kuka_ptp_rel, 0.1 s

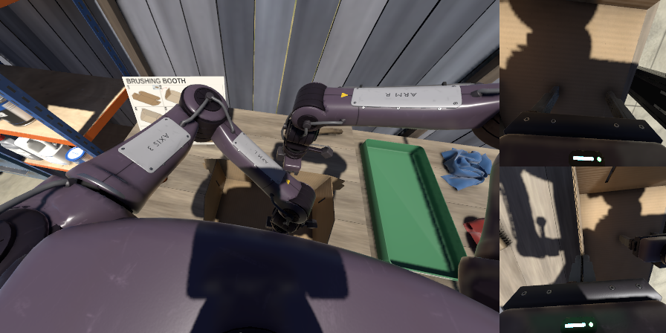R joints 101 23 -111 106 -71 5 82, 423 -62 154, 0 0 -100, -100 -2 0, 2. L joints 82 -9 -120 103 -63 -15 112, 242 -65 18, 0 0 -100, -100 -2 0, 90. Torso joints 822. Base. Camera 119 12 676, 49 10 -87, 19 -98 0

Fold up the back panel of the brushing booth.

R: PTP_REL {A1 0.09, A2 0.05, A3 0.07, A4 0.10, A5 -0.07, A6 0.07, A7 0.05}
R: GRIP(0.3)
L: PTP_REL {A1 1.74, A2 1.67, A3 1.42, A4 2.66, A5 -1.18, A6 0.72, A7 0.86}
L: GRIP(50.0)
SET_torso({t1 -0.8})
